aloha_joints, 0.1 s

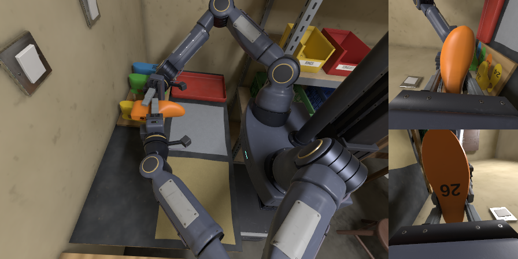R joints 28 60 33 91 59 50 -49, 552 -1 971, 18 98 -1, 0 1 100, 48. L joints 47 78 66 98 12 31 -19, 523 -5 972, 17 -98 -1, 0 1 -100, 54. Torso joints 492. Base. Camera 423 419 1414, -6 -62 -78, -99 -4 10
[0.814, 1.356, 1.153, 1.706, 0.216, 0.540, -0.334, 0.49, 0.481, 1.043, 0.582, 1.589, 1.031, 0.878, -0.852, 0.44, 0.492, 0.000, 0.000, 0.000]

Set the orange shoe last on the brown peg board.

[0.816, 1.355, 1.153, 1.704, 0.216, 0.541, -0.335, 0.64, 0.480, 1.042, 0.581, 1.590, 1.030, 0.879, -0.851, 0.35, 0.492, 0.000, 0.000, 0.000]
